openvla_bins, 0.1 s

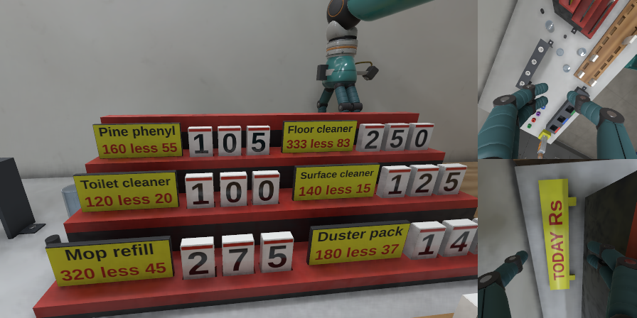R 216 -75 496, 1 96 28, 9 28 -96, 92, tips 0 -55 146, 12 54 146, -12 54 147. L -390 -191 124, -3 94 35, 59 30 -75, 29, tips 0 24 145, 12 -22 147, -12 -22 147. Base. Head -21 18. Camera 215, 0 -95 -31

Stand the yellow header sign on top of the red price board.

128 142 133 128 128 128 186 128 128 128 128 128 128 128 128 128 128 128 128 128 128 128 60 128 128 128 128 128 128 128 128 128 128 128 128 128 128
